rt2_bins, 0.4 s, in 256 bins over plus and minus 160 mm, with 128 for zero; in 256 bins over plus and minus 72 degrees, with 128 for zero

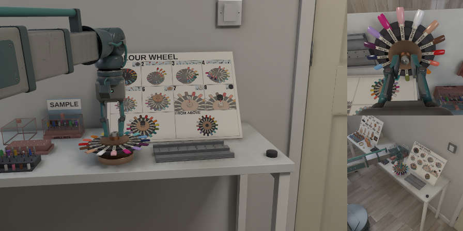R 649 -238 80, 0 0 -100, 0 100 0, 24. Base. Camera -156 -327 323, 96 -9 -25, -9 -100 -1

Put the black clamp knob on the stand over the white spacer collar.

0 126 100 148 128 128 141 153 128 128 128
